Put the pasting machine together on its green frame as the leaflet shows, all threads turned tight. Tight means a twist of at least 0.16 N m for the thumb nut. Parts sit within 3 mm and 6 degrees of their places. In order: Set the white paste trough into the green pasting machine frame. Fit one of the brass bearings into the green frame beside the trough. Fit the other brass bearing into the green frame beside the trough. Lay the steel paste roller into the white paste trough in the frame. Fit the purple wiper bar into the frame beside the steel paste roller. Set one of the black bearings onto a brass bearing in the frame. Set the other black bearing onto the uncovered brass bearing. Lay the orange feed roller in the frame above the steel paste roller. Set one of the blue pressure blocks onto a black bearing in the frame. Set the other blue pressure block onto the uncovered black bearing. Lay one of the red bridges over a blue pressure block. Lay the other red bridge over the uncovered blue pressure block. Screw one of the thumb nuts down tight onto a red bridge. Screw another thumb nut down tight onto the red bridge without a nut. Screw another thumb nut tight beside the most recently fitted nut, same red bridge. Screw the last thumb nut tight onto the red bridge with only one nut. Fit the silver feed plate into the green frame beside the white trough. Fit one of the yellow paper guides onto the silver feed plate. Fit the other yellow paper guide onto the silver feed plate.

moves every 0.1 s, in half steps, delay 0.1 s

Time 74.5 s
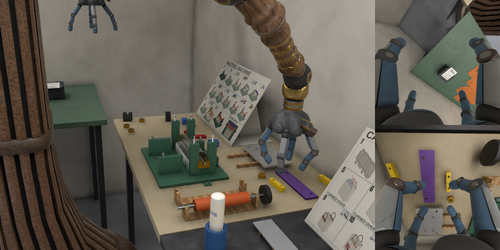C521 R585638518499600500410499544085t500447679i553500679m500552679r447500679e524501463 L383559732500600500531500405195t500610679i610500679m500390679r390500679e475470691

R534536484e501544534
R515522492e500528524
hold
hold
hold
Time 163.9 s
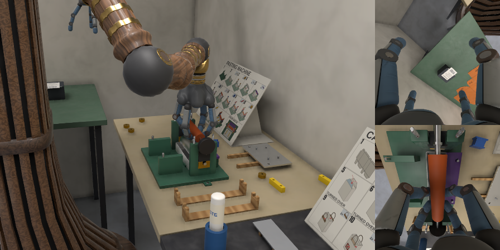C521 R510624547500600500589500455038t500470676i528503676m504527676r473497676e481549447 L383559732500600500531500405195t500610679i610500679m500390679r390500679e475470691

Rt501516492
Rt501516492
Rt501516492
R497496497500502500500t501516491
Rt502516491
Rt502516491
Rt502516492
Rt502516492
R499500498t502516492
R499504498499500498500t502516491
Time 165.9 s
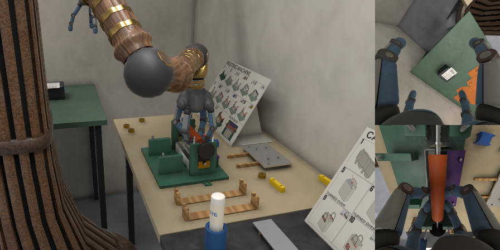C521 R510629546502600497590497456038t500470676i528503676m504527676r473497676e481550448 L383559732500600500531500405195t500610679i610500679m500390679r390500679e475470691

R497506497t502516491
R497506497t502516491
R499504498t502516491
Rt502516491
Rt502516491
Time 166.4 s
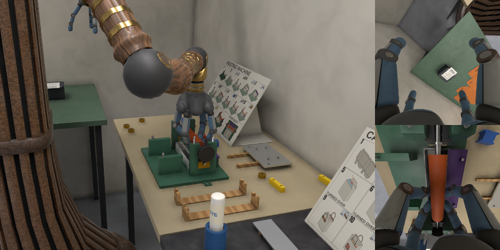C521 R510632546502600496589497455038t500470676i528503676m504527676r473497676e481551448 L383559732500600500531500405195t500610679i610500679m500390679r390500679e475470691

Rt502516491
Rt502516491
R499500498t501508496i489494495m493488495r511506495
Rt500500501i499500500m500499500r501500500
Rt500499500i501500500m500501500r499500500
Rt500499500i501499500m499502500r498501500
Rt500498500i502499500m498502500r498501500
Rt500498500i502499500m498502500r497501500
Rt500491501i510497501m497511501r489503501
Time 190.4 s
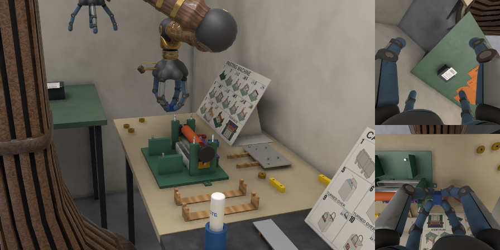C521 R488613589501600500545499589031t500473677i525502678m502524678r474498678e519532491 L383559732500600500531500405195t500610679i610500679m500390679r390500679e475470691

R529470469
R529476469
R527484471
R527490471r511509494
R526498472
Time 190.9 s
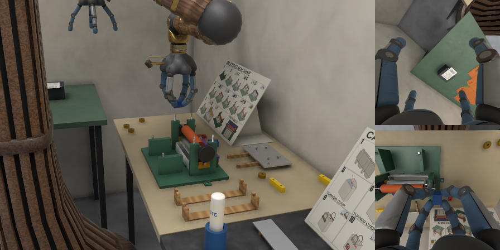C521 R495607582501600500545500589031t500473677i525502678m502524678r474498678e521526482 L383559732500600500531500405195t500610679i610500679m500390679r390500679e475470691

R521518476
R517536480
R508542488
R503540495e496510501
R499524498
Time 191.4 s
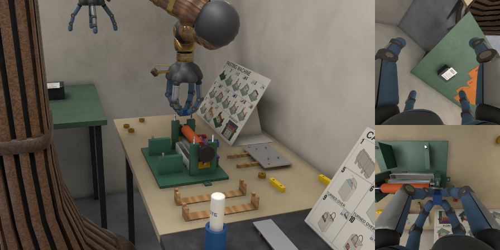C521 R500614577500600500545500589031t500473677i525502678m502524678r474498677e519526476 L383559732500600500531500405195t500610679i610500679m500390679r390500679e475470691

hold
hold
hold
hold
R499504498503500503500
R499508498502498506500t501508497r510509495
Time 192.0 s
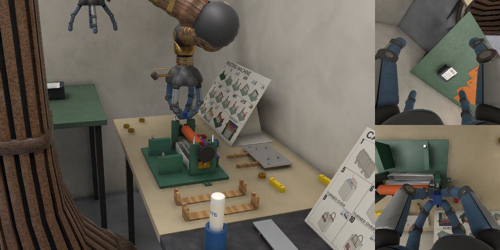C521 R500616577500600500545500589031t500473677i525502678m502524678r474498677e518527477 L383560732500600500531500405195t500610679i610500679m500390679r390500679e475470691

R499510498
R500510497501498502500
R499510498
R499508498500500500500
R499510498
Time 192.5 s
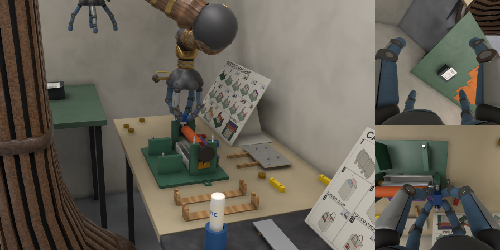C521 R500619577497600501544500590031t500474678i525502678m502524678r474498677e517528476 L383559732500600500531500405195t500610679i610500679m500390679r390500679e475470691

R499510498
R499510498
R499510498
R499510498
R499510498
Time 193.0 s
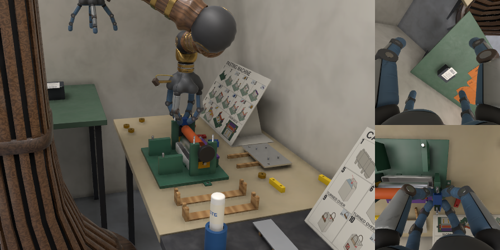C521 R500623577497600501544500590031t500474678i525502678m502524678r474498677e517529476 L383560732500600500531500405195t500610679i610500679m500390679r390500679e475470691

hold
hold
R499500498
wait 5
Rt501504498i494496498m496495498r505504498
Rt500501500i499500500m500499500r501500500
Rt500499500i501500500m500501500r499500500
Rt500498500i501499500m499502500r498501500
Rt500498500i502499500m499503500r498501500
Rt500497500i503499500m499503500r497501500
Rt500497500i504499500m499504500r496501500
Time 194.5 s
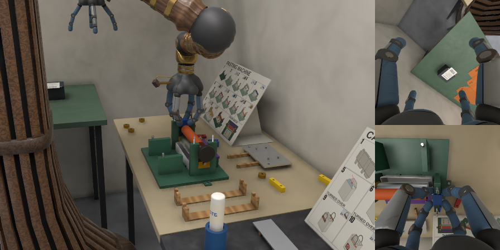C521 R500623578497600501544500590034t500472678i527503678m503526678r472497678e517530476 L383560732500600500531500405195t500610679i610500679m500390679r390500679e475470691

Rt500497500m499502500
Rt500499500i503500500m499503500r499501500
Ri502499500m499503500r499501500
Rt500499500i502499500m499503500r499501500
Rm499503501r499501501
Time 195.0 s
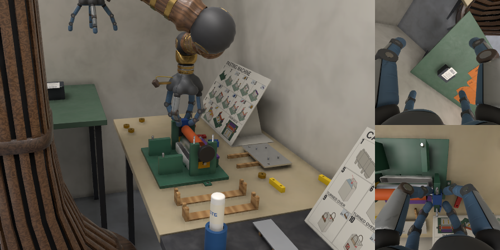C521 R500624578497600501544500590043t500468678i532501678m501531678r468499678e517530476 L383560732500600500531500405195t500610679i610500679m500390679r390500679e475470691

R499496498t500499501m499502501r499501501
R499488498
R499474498i501499500
R499456496
R504444499
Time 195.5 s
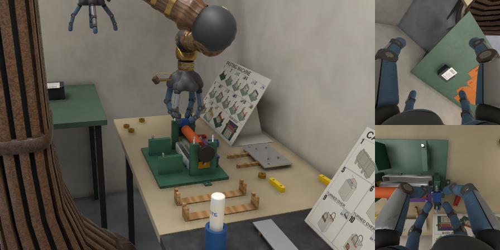C521 R500619578497600501544500590047t500467679i533500678m500533679r467500679e517529476 L383560732500600500531500405195t500610679i610500679m500390679r390500679e475470691

R518444505500504500500
R536458514500508500500
R561480524499512498500e515484524
R569496527499514498500e515488529
R558504524499512498500
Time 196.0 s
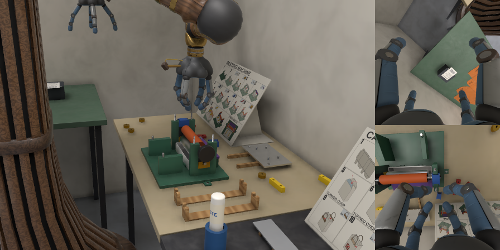C521 R510609582498600501550500587047t500467679i533500679m500533679r467500679e520524478 L383559732500600500531500405195t500610679i610500679m500390679r390500679e475470691

R544510517500510497500
R536516514502508499500
R533518511502508499500
R529520509500506497500
R526524509500506497500
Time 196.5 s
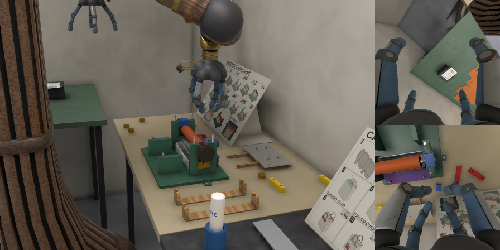C521 R523613587499600500558501582047t500467679i533500679m500533679r467500679e522525483 L383559732500600500531500405195t500610679i610500679m500390679r390500679e475470691

R524532509502506499500
R522540507502504499500e497512518
R518544505500504497500
R514554504
R507574502502502499500
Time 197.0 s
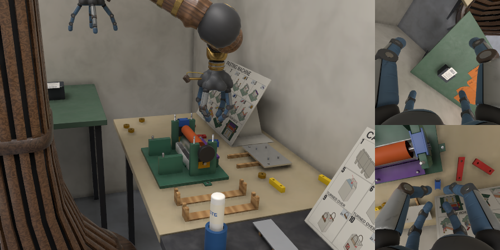C521 R529624590500600500561500579047t500467679i533500679m500533679r467500679e521528488 L383560732500600500531500405195t500610679i610500679m500390679r390500679e475470691

R503578500e485532519
R500562497
R500536497
R497514497
hold
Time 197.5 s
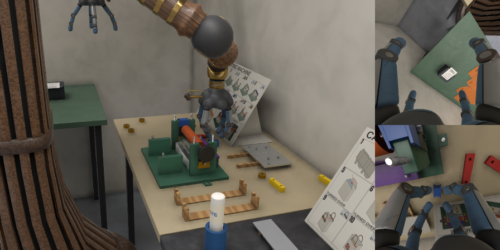C521 R530640590500600500562500579047t500467679i533500679m500533679r467500679e517536492 L383560732500600500531500405195t500610679i610500679m500390679r390500679e475470691

hold
R500516497
R499534496t500503500i498500500m500497500r502500500
R497534497t500509500i492500500m500492500r508500500
R497524497499500498500t500513500i489500500m500488500r512500500
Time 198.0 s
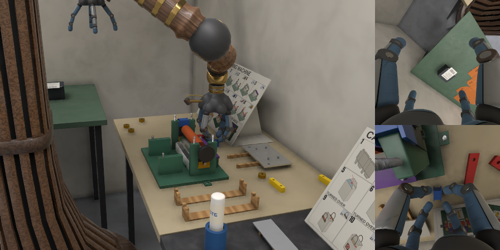C521 R530645590500600500562500579043t500469679i532500679m500532679r468500679e516538492 L383560732500600500531500405195t500610679i610500679m500390679r390500679e475470691

R500512497t500513500i488500500m500488500r512500500
R500504497t500502498i498499498m499497498r502501498
Rt500504495i493497495m497494495r505502495
Rt500505495i491496494m497492494r507503495
Ri492495496r506503497
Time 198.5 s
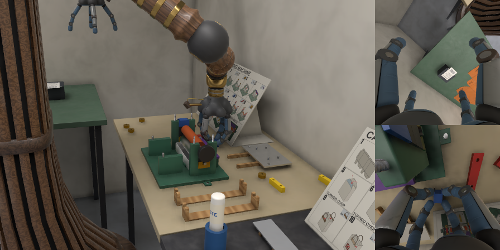C521 R530648590500600500562500579031t500475679i528502679m502526679r474499678e515539494 L383560732500600500531500405195t500610679i610500679m500390679r390500679e475470691

Rm497493497
Rm496493497r506504498
R497494497
R499478498
R499458496i493494497r506505497e513478494
R497436487500498500500e518468478
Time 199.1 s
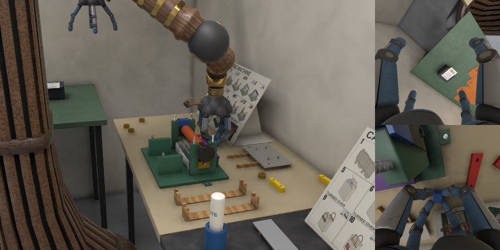C521 R530646590500600500562500579031t500475679i528502678m502526679r474499679e515539493 L383560732500600500531500405195t500610679i610500679m500390679r390500679e475470691

R493420474e516464464
R490416455501496502500e512460447
R489424443501494502500e508460440
R488442444498496501500
R490458453498496501500
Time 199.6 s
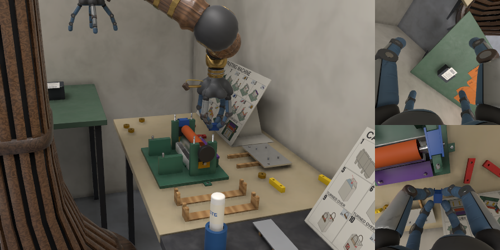C521 R528626581501600501559499581031t500475679i528502678m502526679r474499678e519528480 L383560732500600500531500405195t500610679i610500679m500390679r390500679e475470691

R491470457m495493496r506506497
R490478455498496501500
R488476438498494501500
R484470418500494500500e483468429
R480466408500494500500e478458418
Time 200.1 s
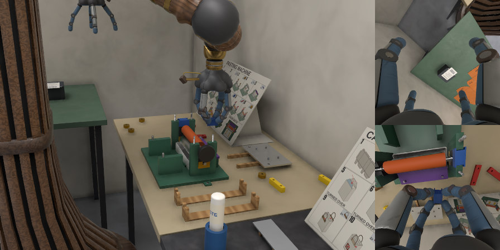C521 R526617567501600500556500583032t500475679i528502678m502526678r474499678e516523466 L383560732500600500531500405195t500610679i610500679m500390679r390500679e475470691

R481466405498492501500m494493497
R481466405498492501500
R481468405498492501500
R482470410498492501500
R484474418498492501500
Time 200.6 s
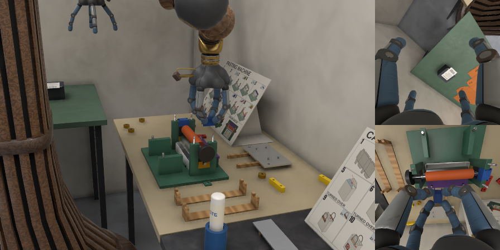C521 R521608542501600500550499587032t500475679i528502678m502526678r474499678e507511441 L383559732500600500531500405195t500610679i610500679m500390679r390500679e475470691

R487482437e471462451
R490496458498498501500
R493522471498498501500
R496542480
R496544490
